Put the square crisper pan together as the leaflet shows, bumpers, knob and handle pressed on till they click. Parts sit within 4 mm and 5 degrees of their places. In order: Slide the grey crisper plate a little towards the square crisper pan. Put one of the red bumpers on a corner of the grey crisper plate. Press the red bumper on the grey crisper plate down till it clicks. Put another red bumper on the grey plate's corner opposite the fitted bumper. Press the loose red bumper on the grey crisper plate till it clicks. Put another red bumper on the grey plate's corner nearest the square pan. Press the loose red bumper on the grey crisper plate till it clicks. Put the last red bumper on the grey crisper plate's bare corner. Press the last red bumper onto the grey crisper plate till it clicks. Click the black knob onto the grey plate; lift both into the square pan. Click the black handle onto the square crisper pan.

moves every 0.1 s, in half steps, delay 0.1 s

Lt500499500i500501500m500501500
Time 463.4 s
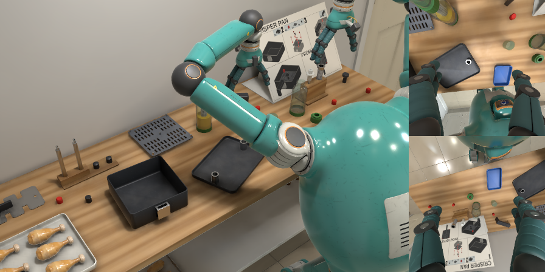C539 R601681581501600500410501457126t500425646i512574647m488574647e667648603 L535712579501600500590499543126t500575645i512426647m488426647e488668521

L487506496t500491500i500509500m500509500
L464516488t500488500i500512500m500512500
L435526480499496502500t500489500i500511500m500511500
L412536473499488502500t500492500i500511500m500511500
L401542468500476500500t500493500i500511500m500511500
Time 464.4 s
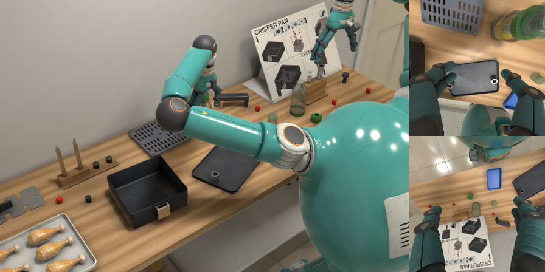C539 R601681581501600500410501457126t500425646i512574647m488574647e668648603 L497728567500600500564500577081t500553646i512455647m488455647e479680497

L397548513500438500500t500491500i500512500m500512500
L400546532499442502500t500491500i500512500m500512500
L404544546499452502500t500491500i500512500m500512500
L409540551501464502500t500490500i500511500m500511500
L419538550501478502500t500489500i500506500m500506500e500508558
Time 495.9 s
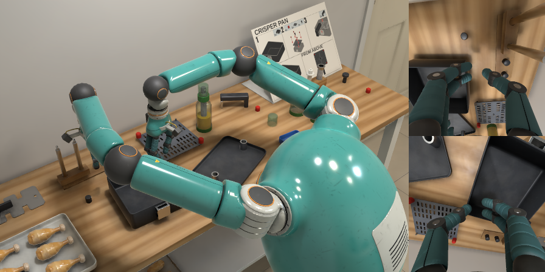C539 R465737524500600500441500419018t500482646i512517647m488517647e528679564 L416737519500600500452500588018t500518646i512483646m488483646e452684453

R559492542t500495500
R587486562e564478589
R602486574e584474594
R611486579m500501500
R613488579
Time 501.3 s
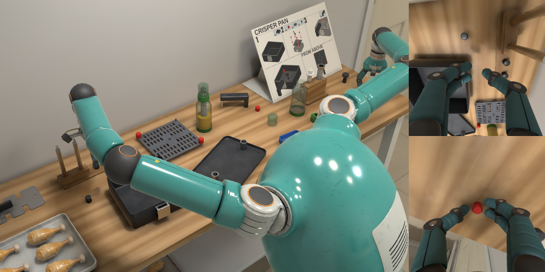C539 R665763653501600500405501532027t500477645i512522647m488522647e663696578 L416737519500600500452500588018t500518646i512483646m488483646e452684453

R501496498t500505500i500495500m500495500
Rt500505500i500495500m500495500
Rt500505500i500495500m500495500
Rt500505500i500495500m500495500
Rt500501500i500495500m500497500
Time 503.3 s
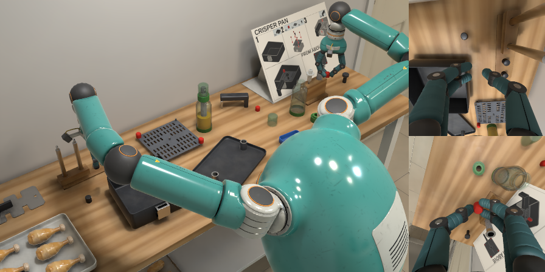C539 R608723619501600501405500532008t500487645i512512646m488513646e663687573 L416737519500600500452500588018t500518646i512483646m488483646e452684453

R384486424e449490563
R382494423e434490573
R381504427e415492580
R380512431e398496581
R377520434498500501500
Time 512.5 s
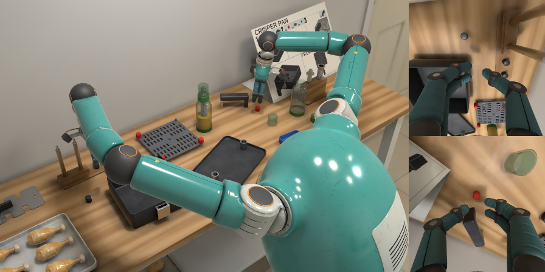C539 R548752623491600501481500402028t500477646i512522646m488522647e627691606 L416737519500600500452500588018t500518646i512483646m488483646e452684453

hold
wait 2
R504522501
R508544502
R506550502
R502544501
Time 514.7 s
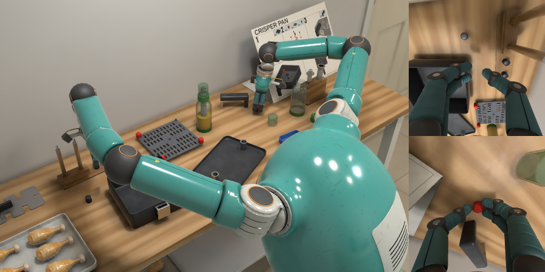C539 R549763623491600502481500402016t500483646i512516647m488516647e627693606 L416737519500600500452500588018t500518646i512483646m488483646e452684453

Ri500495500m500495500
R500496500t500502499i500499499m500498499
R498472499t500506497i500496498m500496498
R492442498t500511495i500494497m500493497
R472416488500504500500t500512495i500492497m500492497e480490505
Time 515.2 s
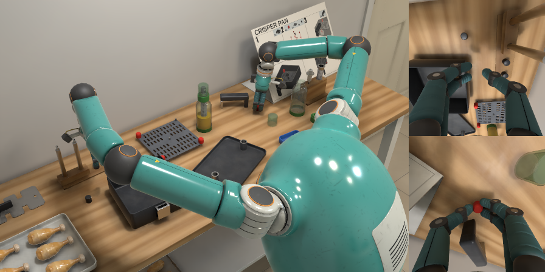C539 R549761623491600502481500402011t500485646i512513647m488514647e627693606 L416737519500600500452500588018t500518646i512483646m488483646e452684453

R444408478500508500500m500491497
R412422479500520500500t500510496
R391446488498532499500
R381462504498538499500
R375468515500542500500
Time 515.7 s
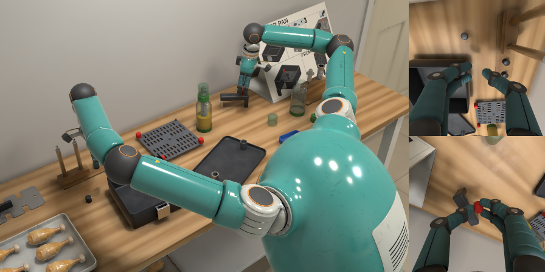C539 R531741620491600503467500405008t500487645i512513646m488513647e610694612 L416737519500600500452500588018t500518646i512483646m488483646e452684453

R376472513500544500500e362498495
R375472500500546500500
R378470482502546501500
R383474465502542501500
R388482448502540501500
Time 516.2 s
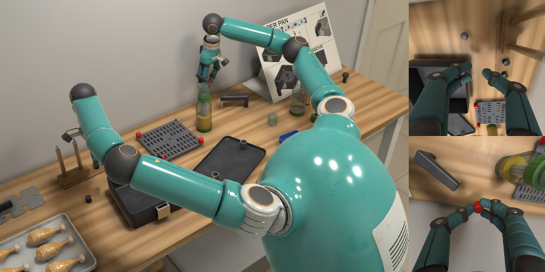C539 R498733620494600505432500427008t500487645i512513646m488513647e573695609 L416737519500600500452500588018t500518646i512483646m488483646e452684453

R396500435500538500500
R415536432499528502500
R436568440501518502500
R463586463e478536490
R483584481500502500500
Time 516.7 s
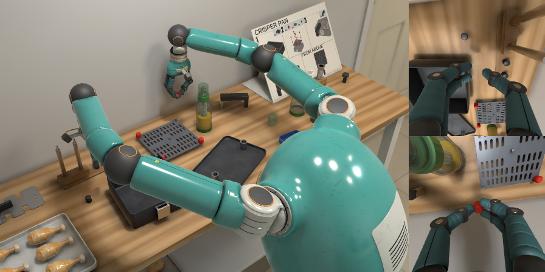C539 R473738604496600508413500450008t500487645i512513646m488513647e548697596 L416737519500600500452500588018t500518646i512483646m488483646e452684453

R496566493
R499544498
R500520500499500502500
hold
hold
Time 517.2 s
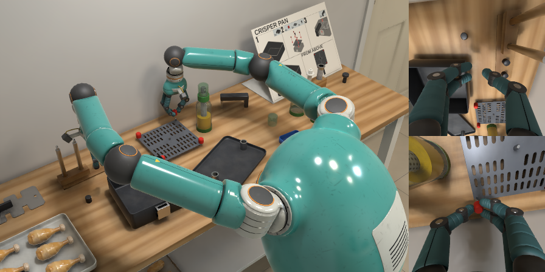C539 R470753602496600508413500451008t500487645i512513646m488513647e547704597 L416737519500600500452500588018t500518646i512483646m488483646e452684453

hold
hold
R502514501
R506526502
R506528502
R502522501
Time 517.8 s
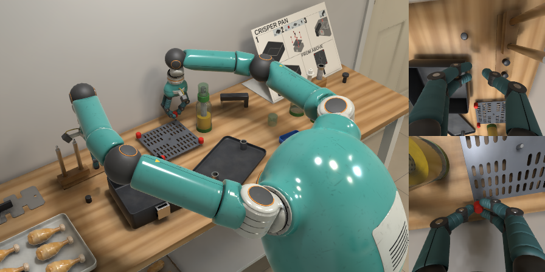C539 R471756602496600508413500451008t500487645i512513646m488513647e548705598 L416737519500600500452500588018t500518646i512483646m488483646e452684453

R500516500
R500512500
R500508500
hold
hold
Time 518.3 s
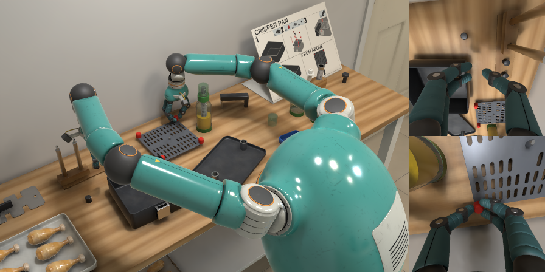C539 R471760602495600508413500451009t500487645i512513646m488513647e549707598 L416737519500600500452500588018t500518646i512483646m488483646e452684453

hold
hold
Rt500505498i500496498m500495498
Rt500501500i500499500m500499500
Rt500499500i500502500m500502500
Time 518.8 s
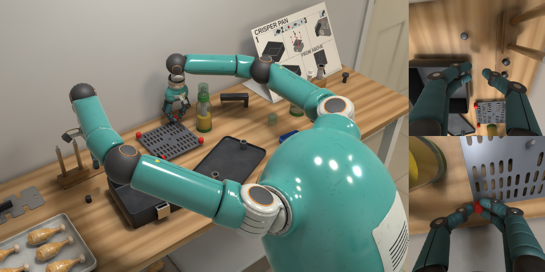C539 R471760602495600508413500451009t500487645i512513646m488514647e549707598 L416737519500600500452500588018t500518646i512483646m488483646e452684453

Rt500497500i500503500m500503500
Ri500503500m500503500
hold
Rt500499500i500501500
Rt500499500
R499488502497500497500t500499500
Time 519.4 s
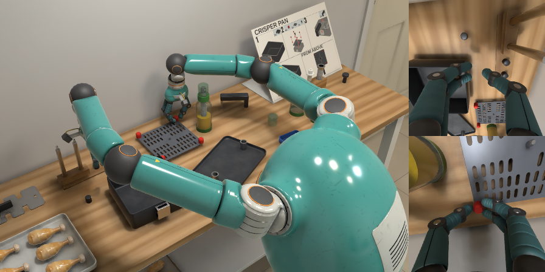C539 R471760602496600508413500451016t500483645i512516647m488517647e549707598 L416737519500600500452500588018t500518646i512483646m488483646e452684453

R498470501488500492500t500499500
R489464495486500492500
R477478485
R474494482
R482506489500500500500
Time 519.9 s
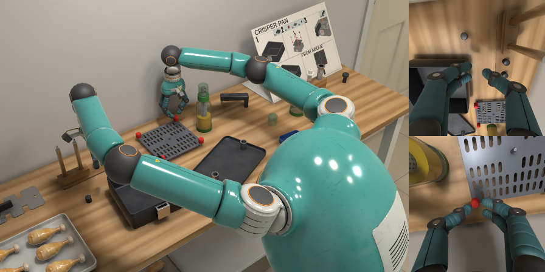C539 R469754601500600500413500451017t500482645i512516646m488517647e543705593 L416737519500600500452500588018t500518646i512483646m488483646e452684453

R493514496
R498520499
R500524500
R500532500
R500536500t500497501
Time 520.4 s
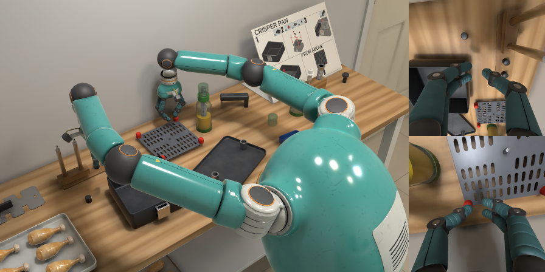C539 R467756599500600500413500451016t500484644i512516646m488517647e541706591 L416737518500600500452500588018t500518646i512483646m488483646e452684453

R498534499t500496502
R496528499t500495503
R496516499t500495504
R498502499t500494505
R498492499
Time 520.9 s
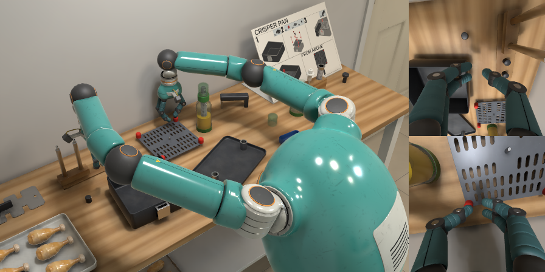C539 R467757599501600501413501451015t500484643i512516646m488517647e540706591 L416737518500600500452500588018t500518646i512483646m488483646e452684453

R499488502
R501490502t500496502
Rt500501499
Rt500503498
hold
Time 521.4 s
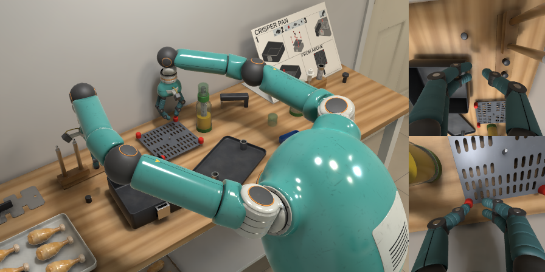C539 R467755599500600500413500451021t500479648i512516646m488517647e540705591 L416737519500600500452500588018t500518646i512483646m488483646e452684453

R502482501t500495499i500507500m500507500e502484501
R504452501t500489499i500512500m500511499e502468499
R521424514t500490500e516458509
R551410533i500506500m500506500
R577412551
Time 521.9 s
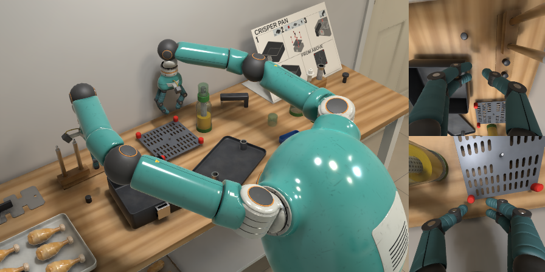C539 R468746600500600500413500451036t500473645i512526647m488526646e542700592 L416737519500600500452500588018t500518646i512483646m488483646e452684453

R597434561
R609450564e600478557
R614462561e611470550
R619470558500502500500e612476544
R622476553e617490535
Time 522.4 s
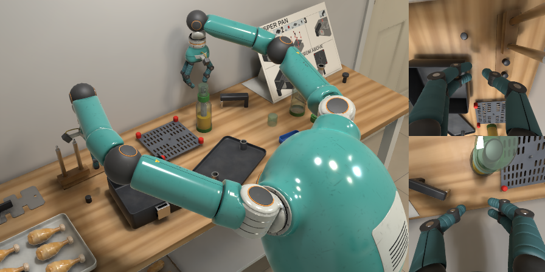C539 R494728616500600500413500451040t500471646i512528647m488528647e566691606 L416737519500600500452500588018t500518646i512483646m488483646e452684453

R626484548499502498500e613496526
R627484542499502498500e614494515
R630488539e617494506
R631488535500504500500
R629490536
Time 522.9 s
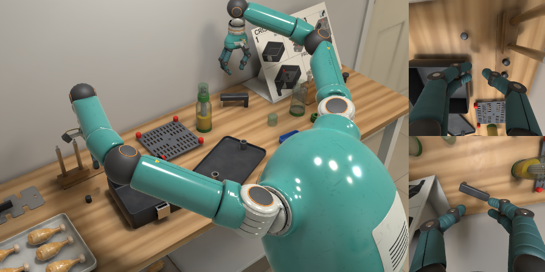C539 R529723628500600500412500453040t500471646i512528647m488528647e598689611 L416737519500600500452500588018t500518646i512483646m488483646e452684453

R628492540
R626494546499502498500
R624492554501504498500
R620494561500504500500
R618496567
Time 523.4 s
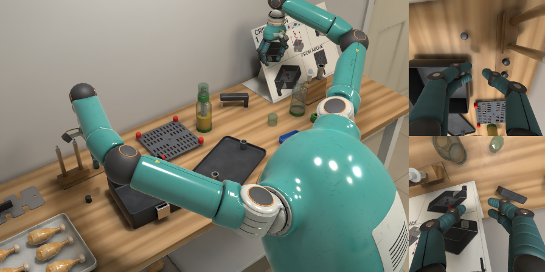C539 R564720640500600500411500455040t500471646i512528647m488528647e626687605 L416737519500600500452500588018t500518646i512483646m488483646e452684453

R616502568501502498500
R616506568501504498500
R616514566
R618524560
R620532554502502499500
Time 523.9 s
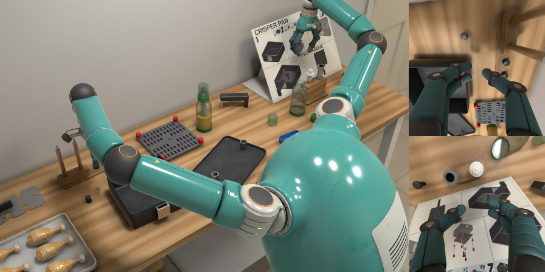C539 R597721658500600499409499458040t500471646i512528647m488528647e637685599 L416737519500600500452500588018t500518646i512483646m488483646e452684453

R619542548
R620550540
R619556534
R609558526
R590558521502500501500
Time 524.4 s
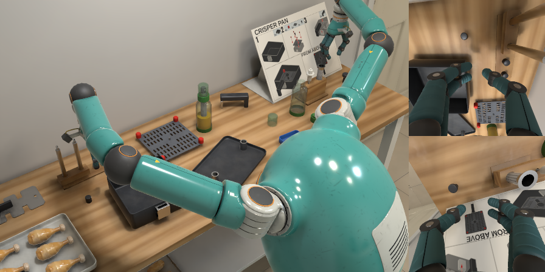C539 R630733669500600499409500459040t500471646i512528647m488528647e641685596 L416737519500600500452500588018t500518646i512483646m488483646e452684453

R565552514
R535544508
R514530502
R504512501
hold
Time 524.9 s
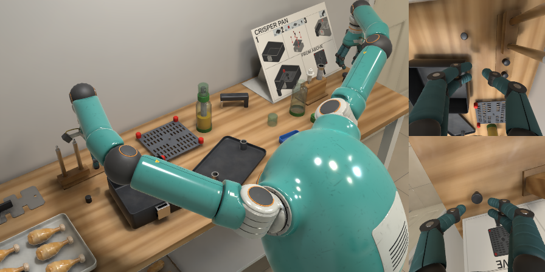C539 R645746672500600500409500458040t500471646i512528647m488528647e641687597 L416737519500600500452500588018t500518646i512483646m488483646e452684453

hold
hold
hold
R499520498500502500500
R499540496
R501546496
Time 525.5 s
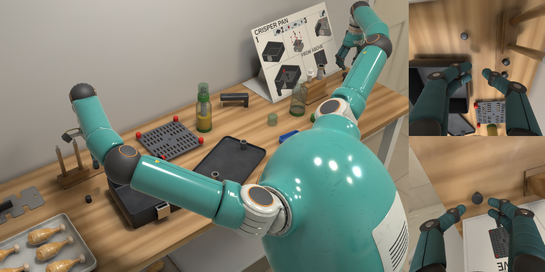C539 R645747672500600500409500459040t500471646i512528647m488528647e641687597 L416737519500600500452500588018t500518646i512483646m488483646e452684453

R501540498
R500530500
R500518500
R500508500
hold
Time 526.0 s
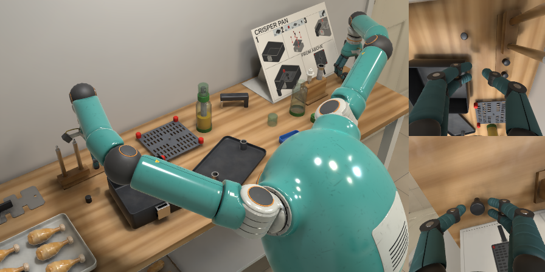C539 R645757672500600500409500459040t500471646i512528647m488528647e641688597 L416737519500600500452500588018t500518646i512483646m488483646e452684453

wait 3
R500498500t500505500i500495500m500495500
hold
Rt500505500i500495500m500495500
Rt500505500i500495500m500495500
R500502500t500505500i500495500m500495500
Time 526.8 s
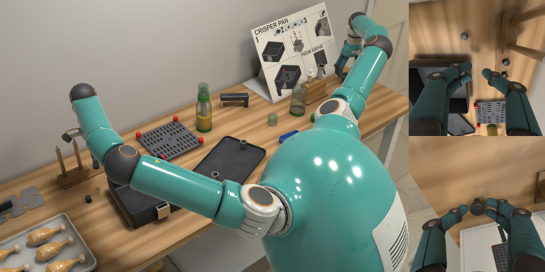C539 R645757672500600500409500459031t500475646i512523647m488524647e641688597 L416737519500600500452500588018t500518646i512483646m488483646e452684453

Rt500505500i500495500m500495500
Rt500505500i500495500m500495500
R500494500t500503500i500495500m500498500
R492468500t500500499i500495500m500500499
R480440497t500508497i500495498m500493498
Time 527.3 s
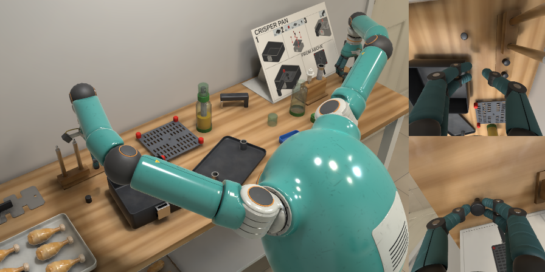C539 R645757672500600500409500459020t500481646i512517647m488519647e641688597 L416737519500600500452500588018t500518646i512483646m488483646e452684453

R449418490500502500500t500522490i500486494m500482494
R420410482500504500500t500529486i500481491m500478491e509490490
R401410474498508499500t500528485i500480491m500477490e504496495
R395418468498514499500t500530483i500478489m500474488
R389432460498518499500t500533481i500475488m500472487
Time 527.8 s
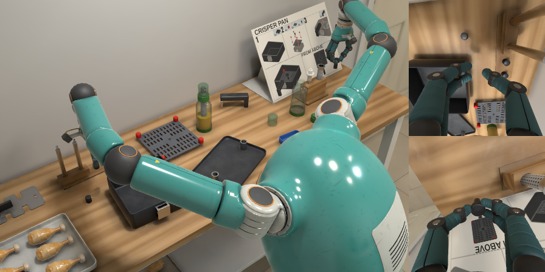C539 R629736668500600500407500462016t500483645i512515646m488518647e643685595 L416737519500600500452500588018t500518646i512483646m488483646e452684453

R387444452498520499500t500534480i500474487m500470486
R386458441499522502500m500470485
R386474433499524502500t500533480
R389492421498524501500
R393506416498524501500
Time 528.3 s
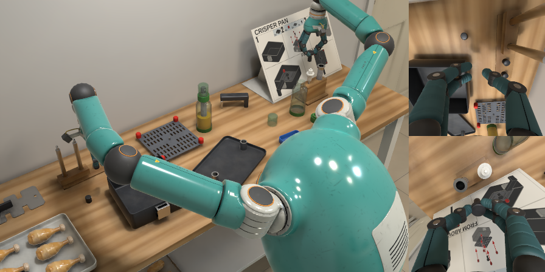C539 R598722655500600501402501481015t500484645i512515646m488518647e641684596 L416737519500600500452500588018t500518646i512483646m488483646e452684453

R399516409498524501500
R404524405498522501500
R409530402498522501500
R412530400498520501500
R413528397496516501500
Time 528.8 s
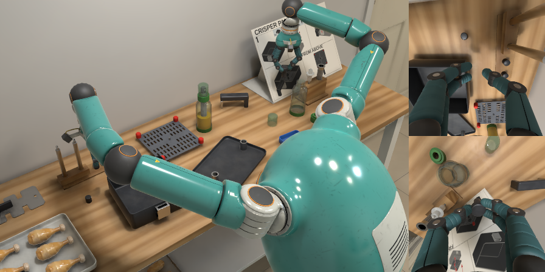C539 R571726630500600501400500502015t500484644i512515646m488518647e637685599 L416737519500600500452500588018t500518646i512483646m488483646e452684453

R413526395496514501500
R416524393498510499500e433510533
R415520395500506500500e420510534
R412514398
R407514401498502501500
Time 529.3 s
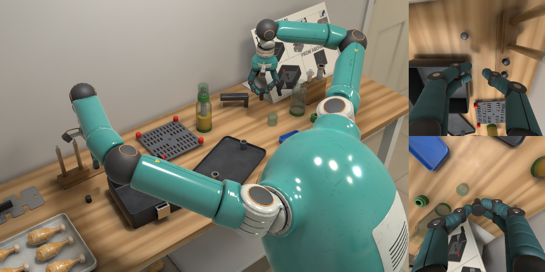C539 R547732602501600501401500512015t500484644i512515646m488518647e620688608 L416737519500600500452500588018t500518646i512483646m488483646e452684453

R401512410
R392512418e362512505
R384514432e361508492
R376516444e365512479
R372516462e370512466
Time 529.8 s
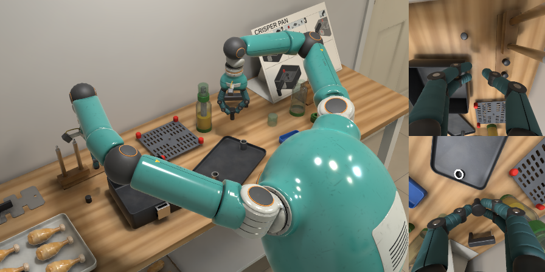C539 R518736578500600500401500513015t500484644i512515646m488518647e584692611 L416737519500600500452500588018t500518646i512483646m488483646e452684453

R368518475e381516458
R365518487499500502500e390512448
R368526498e396516442
R380520506e413510440
R400526509e425514442
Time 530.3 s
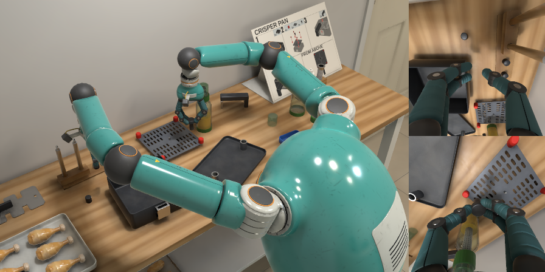C539 R483741572501600500401501513015t500484644i512515646m488518647e551695599 L416737519500600500452500588018t500518646i512483646m488483646e452684453

R431522510
R462524508
R488518507
R497504503
hold
